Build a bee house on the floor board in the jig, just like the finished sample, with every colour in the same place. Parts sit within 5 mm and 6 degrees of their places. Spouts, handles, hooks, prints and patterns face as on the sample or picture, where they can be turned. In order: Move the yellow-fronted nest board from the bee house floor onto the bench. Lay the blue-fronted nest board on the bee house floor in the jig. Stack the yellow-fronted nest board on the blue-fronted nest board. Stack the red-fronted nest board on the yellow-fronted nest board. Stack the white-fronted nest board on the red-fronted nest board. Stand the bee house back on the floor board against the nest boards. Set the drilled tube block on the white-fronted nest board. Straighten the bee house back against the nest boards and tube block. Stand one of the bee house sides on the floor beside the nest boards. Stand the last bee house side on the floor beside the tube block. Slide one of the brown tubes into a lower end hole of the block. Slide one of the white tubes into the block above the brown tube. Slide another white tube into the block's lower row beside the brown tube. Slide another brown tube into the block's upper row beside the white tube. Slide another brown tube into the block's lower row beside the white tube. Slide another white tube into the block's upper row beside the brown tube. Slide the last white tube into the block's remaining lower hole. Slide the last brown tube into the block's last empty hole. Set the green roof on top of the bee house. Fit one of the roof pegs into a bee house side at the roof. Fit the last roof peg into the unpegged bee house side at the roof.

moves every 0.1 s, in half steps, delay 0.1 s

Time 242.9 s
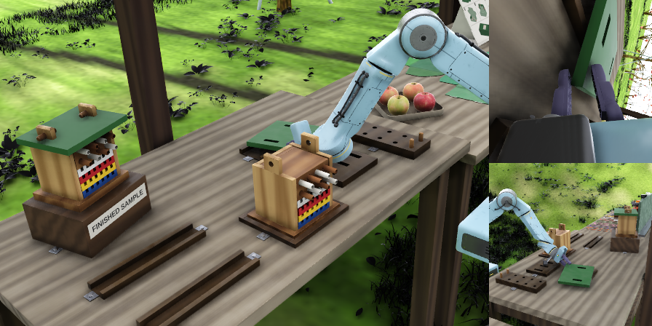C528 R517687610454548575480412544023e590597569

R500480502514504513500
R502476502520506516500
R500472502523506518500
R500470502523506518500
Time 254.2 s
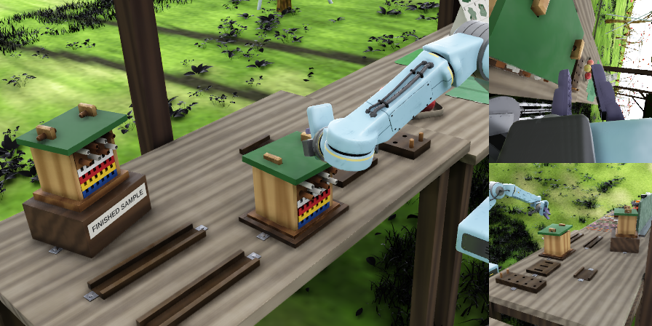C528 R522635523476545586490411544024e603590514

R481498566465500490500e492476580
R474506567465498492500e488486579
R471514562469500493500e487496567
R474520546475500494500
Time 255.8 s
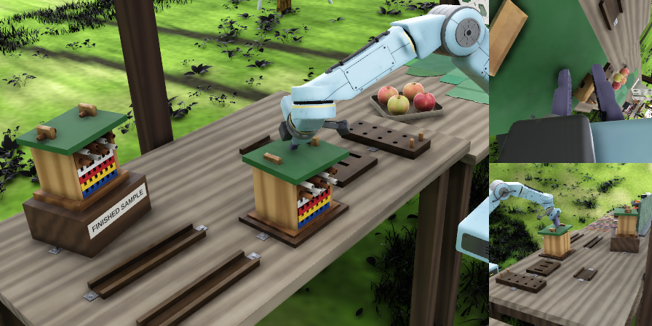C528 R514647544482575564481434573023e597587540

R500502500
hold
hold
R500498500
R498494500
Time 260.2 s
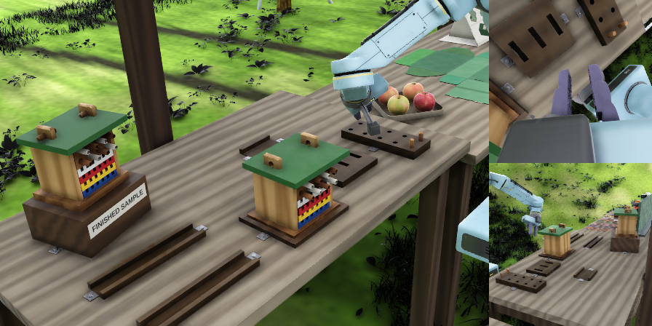C528 R559647579521577561586456525020e621569553

R541524531500534514500
R541524531500534514500
R543524532500534514500
R543526532500534514500
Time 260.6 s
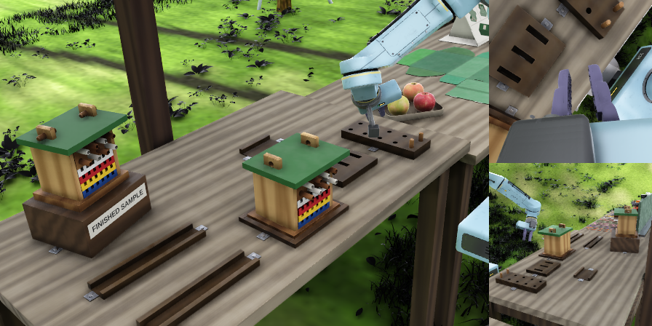C528 R570653587527580554595469499020e625567557

R544528530499534516500
R542528529499534516500
R541528531500534514500
R542530529500534514500
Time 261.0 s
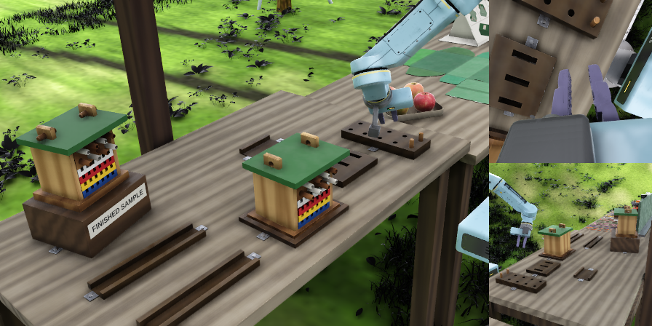C528 R578659593530583547595479477020e627566559

R542532529499534516500
R542532529499534516500
R541534531500534514500
R543536532500534514500
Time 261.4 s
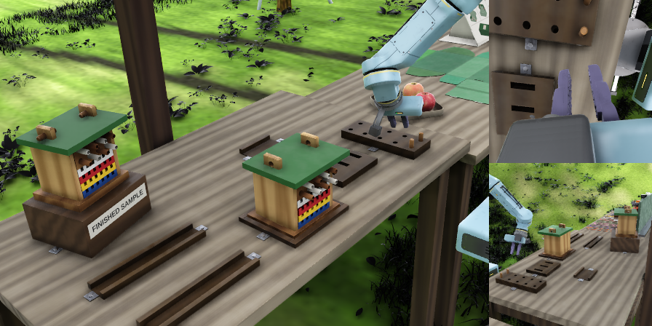C528 R587666599531587539588490453020e629566562

R540536527500532514500
R534538524500526512500
R525538519498520510500
R514530511499512506500
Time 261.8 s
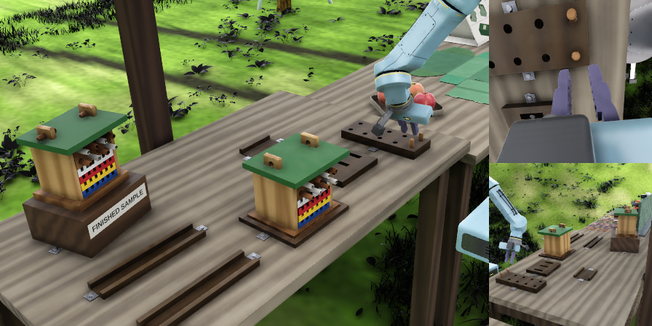C528 R596674606530590532575498434020e629566566

R506518503
R502508500
R500504500
hold
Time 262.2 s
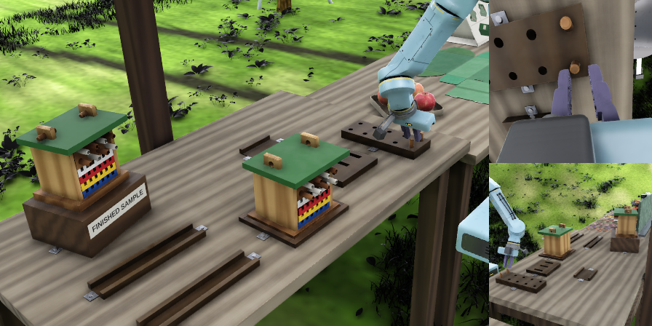C528 R598679607529591530571500430020e627568568

hold
R498502500
R498508502502500498500
R498514502
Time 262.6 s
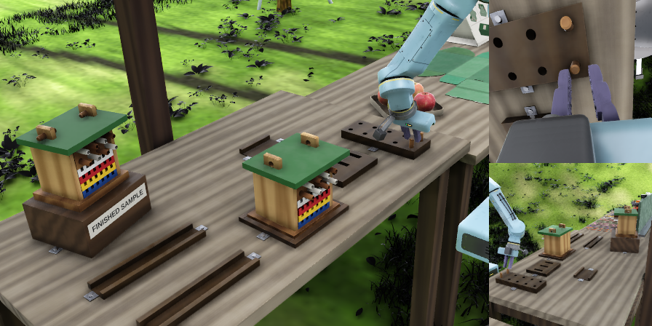C528 R598679607529591530571500430020e627568568

R498518500
R500516500
R500512500
hold
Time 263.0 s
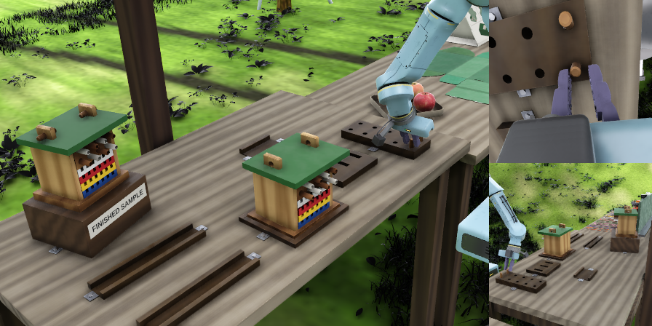C528 R597683607530590531571500430020e624569569

R500502500
R500500500500502500489
hold
hold
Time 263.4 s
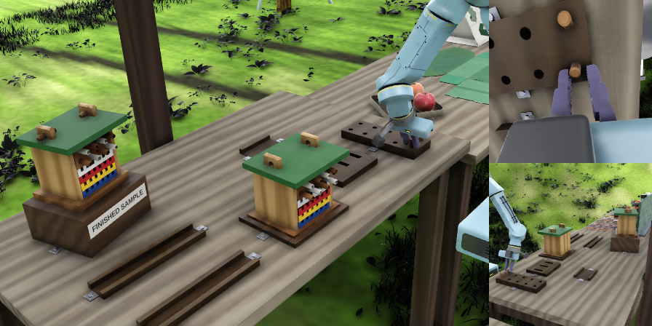C528 R598683607530590531571500429014e623570569

hold
hold
R500500500500500500497
hold
hold
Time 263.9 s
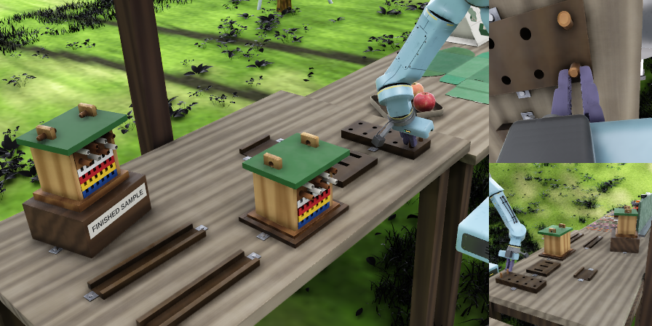C528 R598683607530590530571500429011e623570569

R500494500
R500484500
R500464498
R497446495498498502500
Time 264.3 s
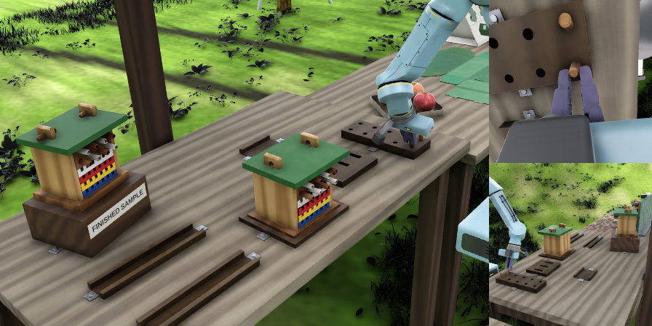C528 R598681607530590530571500429011e624569569

R488438490493498507500
R479436482487500514500
R466444474480500521500
R457452466476500524500
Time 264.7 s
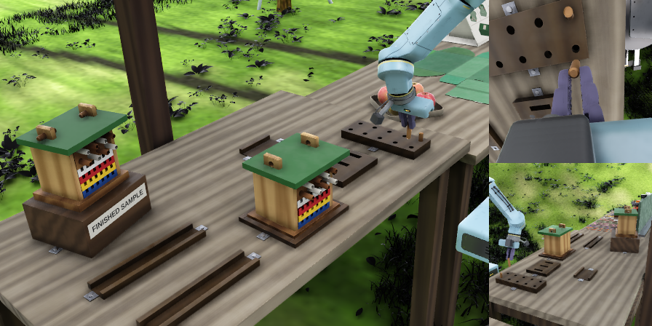C528 R594667604523594524571501430011e635564565

R451462465473500526500
R449466465471500527500
R447468465471500527500
R446470462473500528500
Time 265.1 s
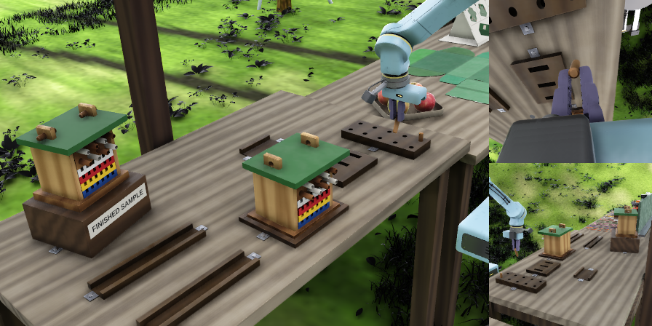C528 R582658595501600501571500430011e643561565

R445474464473500528500
R445478464471500527500
R445480464471500527500
R443482464473502528500
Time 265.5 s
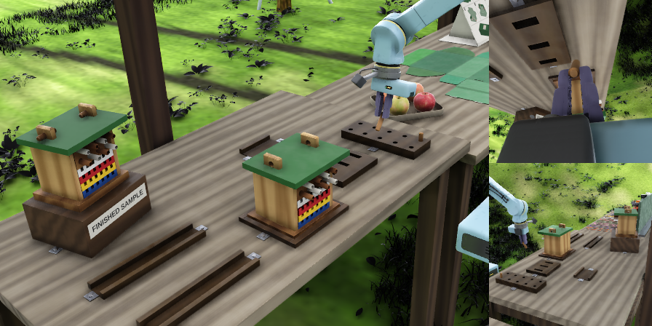C528 R572653588483597483571500430011e644561566

R445484466473502526500
R445486466471500526500
R445486466471500527500
R445486464473500528500e489510531
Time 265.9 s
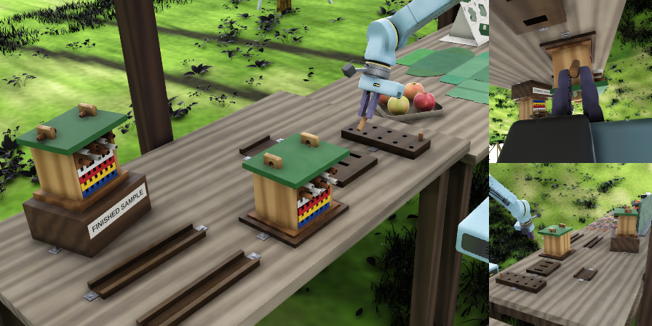C528 R559649581464586464571500430011e642562569

R447486465473500528500e486512534
R447488467471500527500
R447490467471500527500
R449490467473500528500
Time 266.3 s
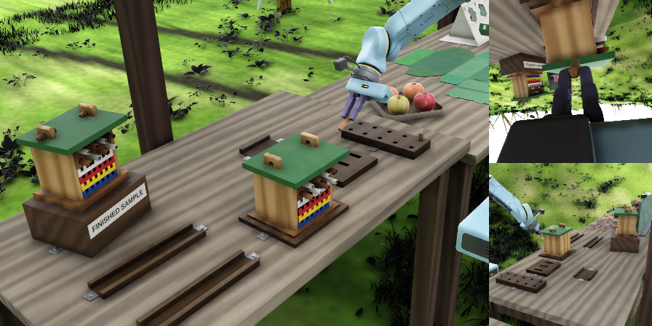C528 R546646572447565446571500430011e637566577

R453492468473500526500
R457498468476500522500
R464508474483500517500
R473514477490500510500
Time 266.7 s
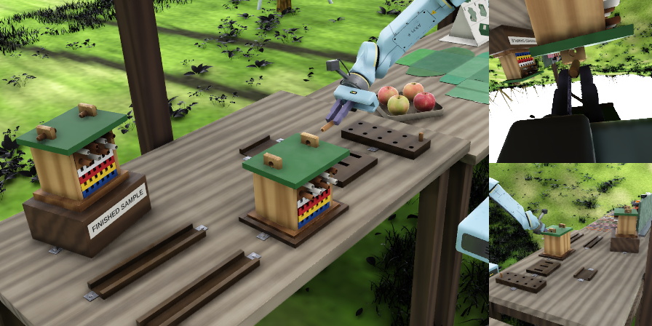C528 R537645566438547437571500430011e633569583

R482514485495500505500
R490510490
R496506497
hold
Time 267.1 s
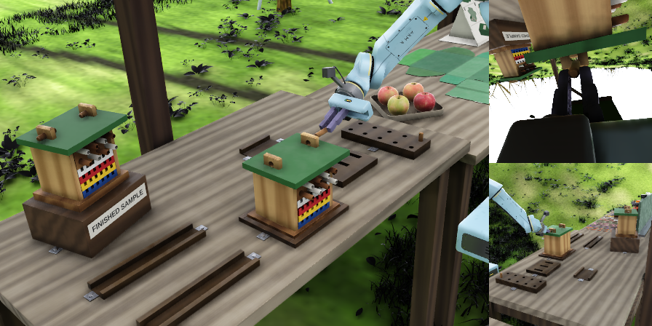C528 R534647563436542436571500430011e628572586

hold
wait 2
R498502498
R496504497498500502500
R494506497497500504500
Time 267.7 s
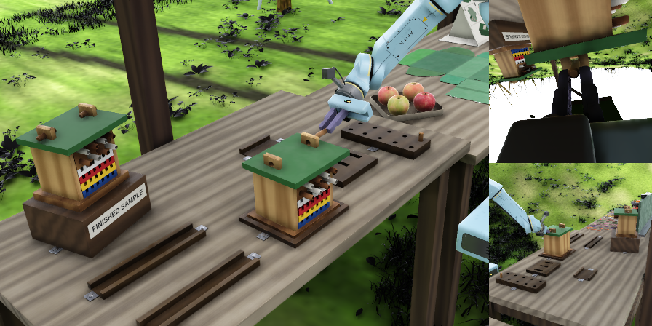C528 R534648563436542435571500430011e628572586

R494508499
R492506497500500502500
R491504494
R491502492
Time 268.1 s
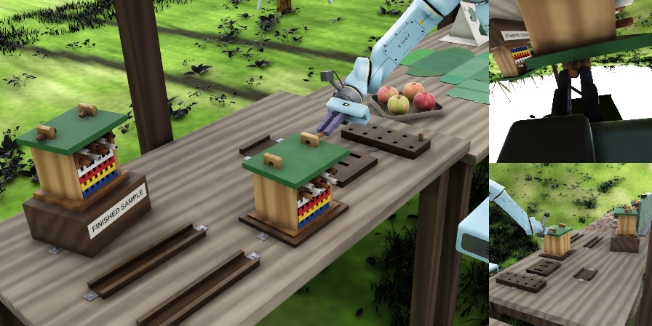C528 R532649562435540435571501430011e626574588

R493500493
R493500493
R493500493
R493500493
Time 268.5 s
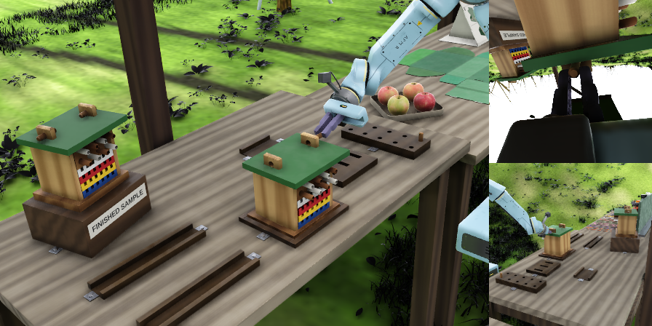C528 R530649561435540435571501430011e625574587

R493500493
R493500491
R493500491
R491500492
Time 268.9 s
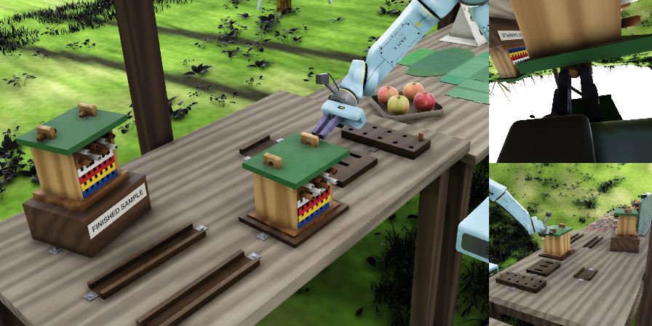C528 R529649559435540435571501430011e624575586

R491500492
R493500493
R493500493
R493500493
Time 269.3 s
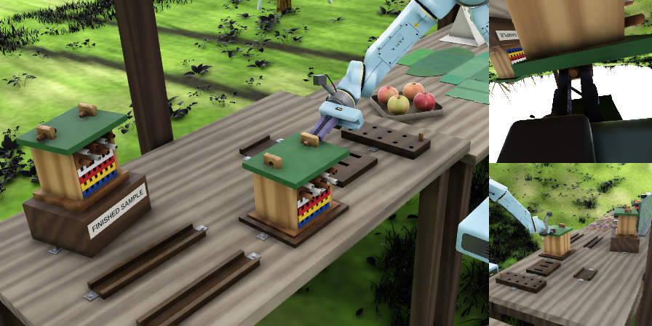C528 R527649557435540435571501430011e623575586

R495500493
R497500495
hold
hold
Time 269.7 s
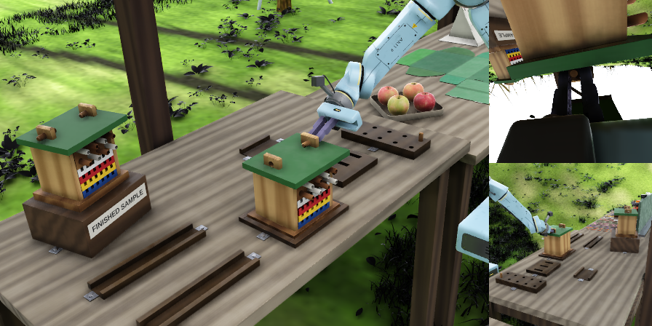C528 R526649556435540435571501430011e622576586

hold
R500500500500500500508
hold
hold
hold
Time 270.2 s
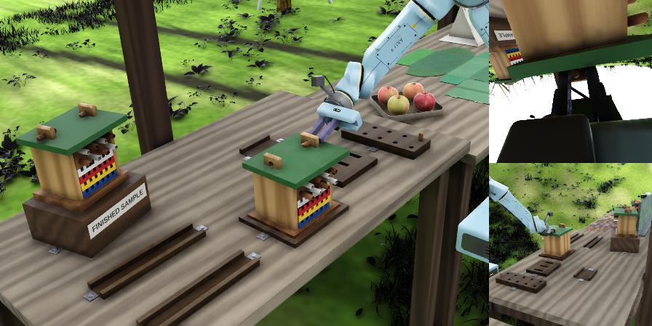C528 R526649556435540435571501430019e622576586

hold
hold
R502494502
R505488507
R517480519502500498500
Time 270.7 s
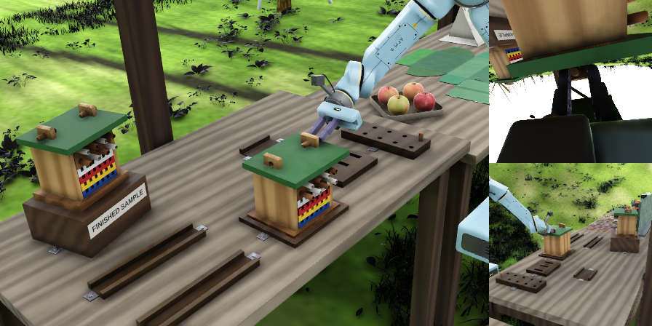C528 R527648557435540435571501430019e623575585

R529474529505500495500
R543476536510500490500
R550488539517500483500
R556500542522500477500
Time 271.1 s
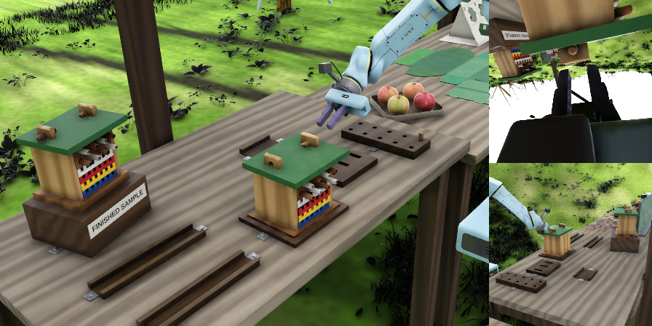C528 R534644563438548438571501430019e629571583

R556508542524500476500
R558514542527500474500
R558516540527500472500
R558520542527500472500
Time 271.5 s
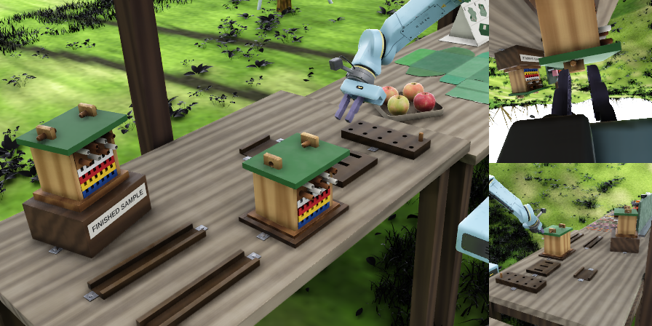C528 R546645572448569449571501430019e637566576

R556522542527500472500
R556522540527500472500
R556522540527500472500
R554524540527500472500
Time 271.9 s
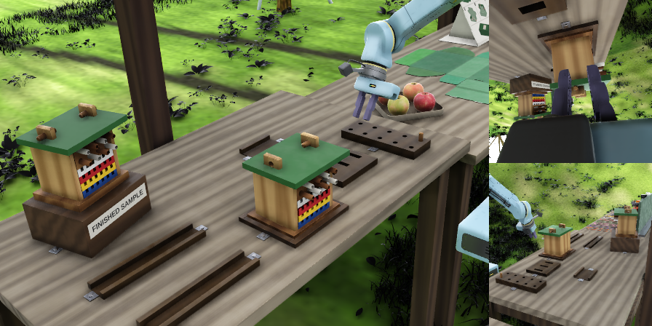C528 R560650582467588467571500430019e641563570

R554526540527500472500
R554526538527498474500
R554526538527498474500
R552526537527500472500
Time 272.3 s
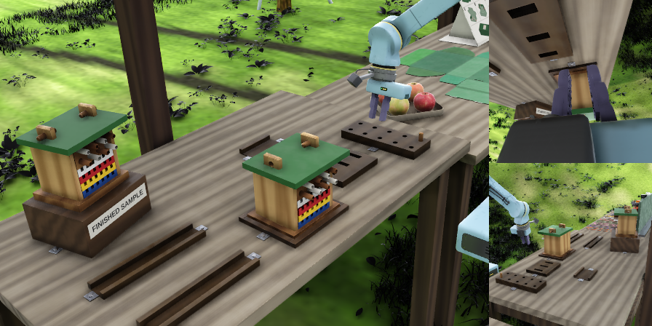C528 R571655590483597483571501430019e642562568

R550524537527500472500
R550526537527500472500
R551526535527500474500
R549526535527500472500
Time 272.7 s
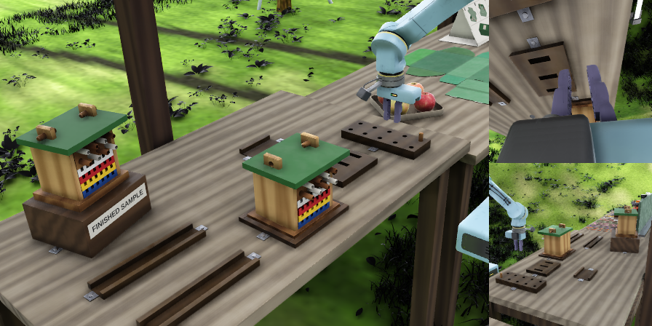C528 R582661598503600503571500430019e641562566

R549526535527500472500
R547526534527500472500
R545526532527500474500
R545526532527500474500
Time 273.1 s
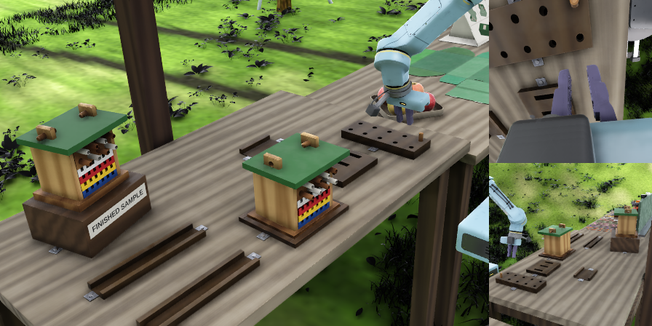C528 R593666606523595523571500430019e637563566

R545526532527500472500
R544526530527500472500
R540526529525500474500
R532528524520500479500
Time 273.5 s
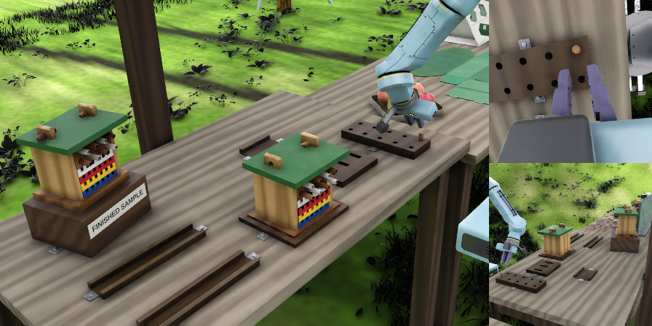C528 R602672613541581541571500430019e628567565

R526530517517500485500
R515526509510500491500
R506518503503500496500
hold
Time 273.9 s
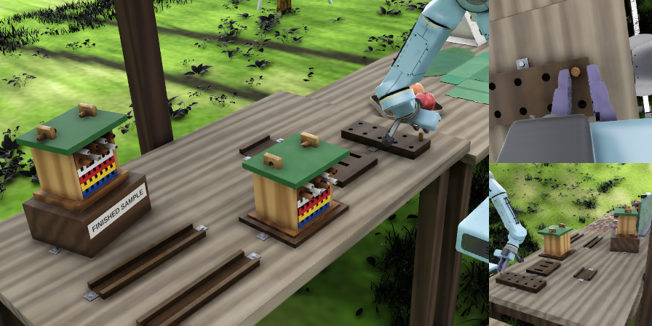C528 R607677616548573549571500430019e619571566

hold
hold
R498504500502502498500
R498510502
R498516502502500498500
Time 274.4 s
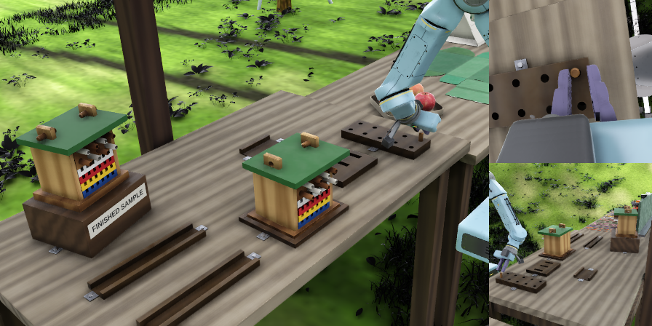C528 R607679616549572549571500429019e617573566

R500518502502500500500
R500518500502500500500
R500512500
hold
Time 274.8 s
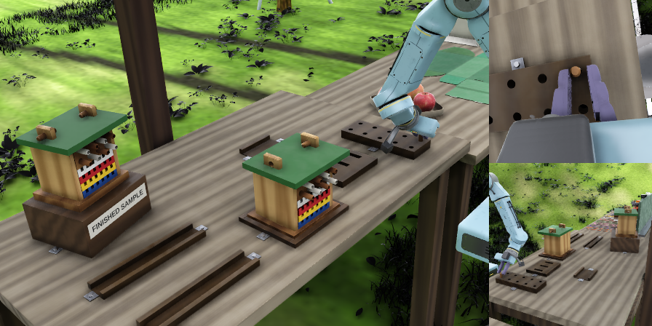C528 R607682617549571550571501429019e614575567

R500502500
R500502500500500500491
R500500500
hold
